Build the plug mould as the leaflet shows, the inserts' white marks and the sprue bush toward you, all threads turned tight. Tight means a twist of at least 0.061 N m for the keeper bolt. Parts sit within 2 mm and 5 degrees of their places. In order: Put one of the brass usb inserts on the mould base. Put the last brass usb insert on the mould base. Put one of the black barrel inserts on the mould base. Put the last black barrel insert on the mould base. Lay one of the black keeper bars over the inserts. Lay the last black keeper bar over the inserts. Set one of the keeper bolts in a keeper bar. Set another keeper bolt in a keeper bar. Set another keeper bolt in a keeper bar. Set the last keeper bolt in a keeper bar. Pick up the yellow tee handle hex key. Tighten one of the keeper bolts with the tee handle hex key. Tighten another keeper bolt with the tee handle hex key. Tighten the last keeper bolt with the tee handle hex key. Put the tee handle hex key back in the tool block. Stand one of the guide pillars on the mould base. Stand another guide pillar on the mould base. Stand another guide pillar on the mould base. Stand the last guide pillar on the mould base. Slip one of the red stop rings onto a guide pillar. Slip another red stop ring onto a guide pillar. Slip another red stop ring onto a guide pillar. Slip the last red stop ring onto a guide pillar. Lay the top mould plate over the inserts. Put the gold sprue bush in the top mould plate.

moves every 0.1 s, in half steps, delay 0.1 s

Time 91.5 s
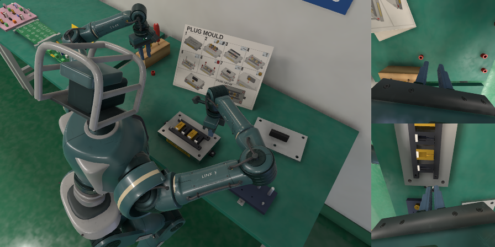C552 R526711407500600499540501591007e547646337 L453693501500600500419500441024e384664491

R497532508
R500518500
R500506500
hold
hold
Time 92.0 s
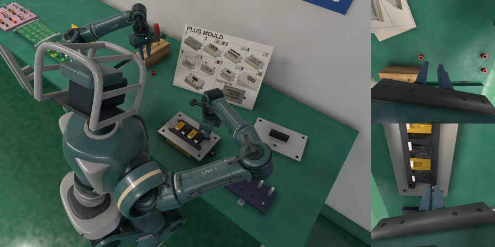C552 R525717409500600500541501591007e548649339 L453693501500600500419500441024e384664491

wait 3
R500502500
R502506500
R502508498
R502510500
R500510500
R500508500
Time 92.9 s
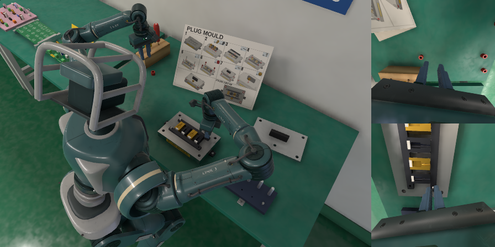C552 R525719409500600499541501591007e548650339 L453693501500600500419500441024e384664491

R500508500
R500510500
R498510500
R500510500
R500508500
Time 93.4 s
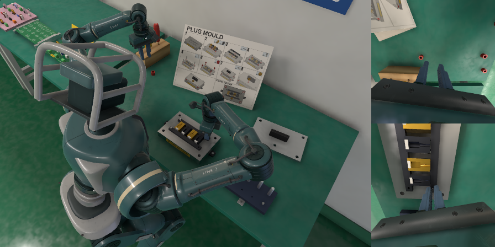C552 R525721409500600500541500591007e549651339 L453693501500600500419500441024e384664491

R500500500
hold
hold
hold
hold
hold
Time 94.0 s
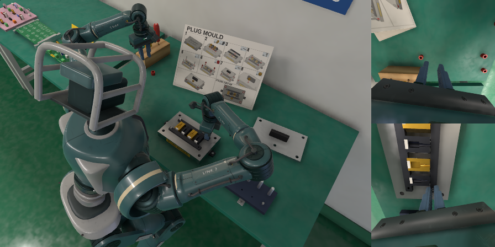C552 R525721409500600500541501591007e549651339 L453693501500600500419500441024e384664491

R500500500500500500510
R500500500500500500509
hold
hold
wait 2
R500478500 L498498516500490500540
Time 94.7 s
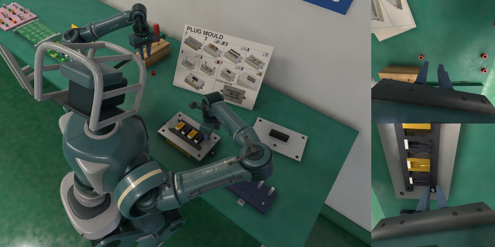C552 R525721409500600500541501591016e549651339 L453693501500600500419500441024e384664491

R505456494500500500504 L497498532500476500540
R516436477500504500500 L496496546500458500540
R530430457500508500500 L497496556498442500540
R546452434500516500500 L496496558498432498540
R556484415500526500500 L494496558500428498540
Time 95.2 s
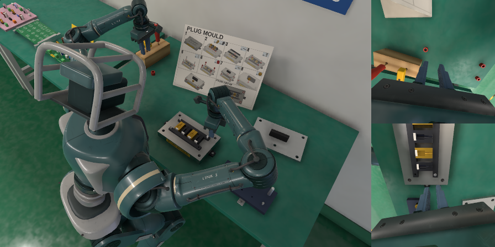C552 R531706400500600500547500589020e548646327 L452692513500600499452500412035e386664491

R563502408500530500500e498512397 L497494554500424500540
R563508408498532500500e491514403 L497494552500424500540
R561508409498534500500e487522408 L495498554500424498539
R561508411498536500500e484530412 L495498554500424498500
R561508411500536500500e478528418 L497496554498426500500
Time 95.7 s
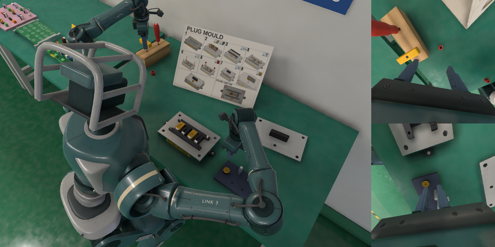C552 R549707375500600500572500570020e546652300 L450691528500600500523500403080e390662492

R561508409500536500500 L497496556498426500500
R561506411498534500500 L495498556500430498500
R561508409498532500500 L494502558500436498500e526486502
R561508413498528498500 L497516548500454500500
R556512419498522498500 L499530536502472500500
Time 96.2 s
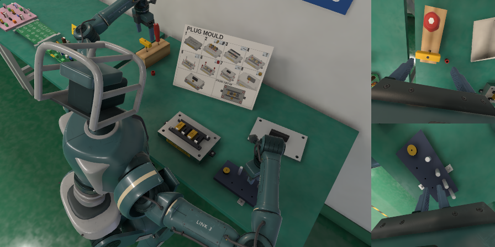C552 R566710350500600501590500544020e538661280 L449692543500600499575499434092e398659493

R542526438498516500500 L500536520502488500500
R528538460500508500500 L499530508
R514540479500504500500 L500518502500500500500
R505532492
R500516500
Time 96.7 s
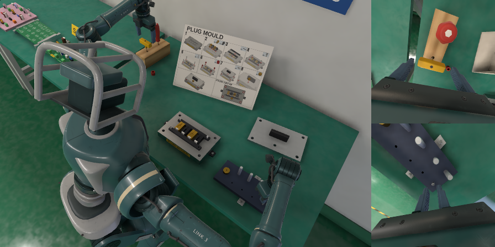C552 R573718340499600500593501536020e535666275 L449698545500600500579500439092e398661494

R500506500 L500500500
hold
hold
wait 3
R500516502500500498500
R498530502
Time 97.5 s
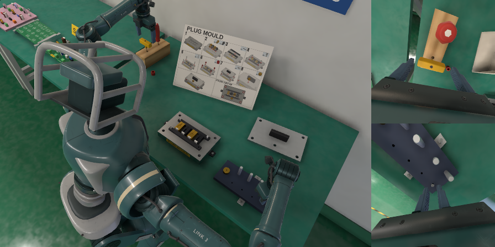C552 R573719340500600500593500536020e535666275 L449698545500600500579500438092e398661494

R498534500
R498526498
R500514498
R500504500
hold
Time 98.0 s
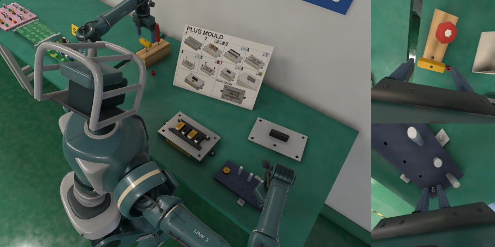C552 R573726340500600500593500536020e535668275 L449698545500600500579500438092e398661494

R500500500498500500480
hold
hold
hold
hold
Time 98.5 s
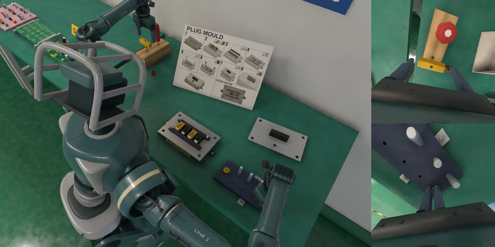C552 R573726340500600499593500536007e535668275 L449698545500600500579500438092e398661494

hold
R500476502
R498448504e498484500
R487420515e501474506
R471406531500500500500e507468515
R447422555
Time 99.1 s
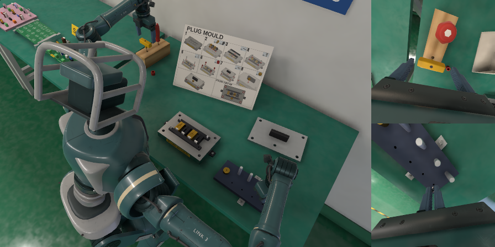C552 R570713342501600500593499536007e536663276 L449698545500600500579500438092e398661494

R424450575
R415480586
R411500590e528460563
R409510592e527456573
R411510592
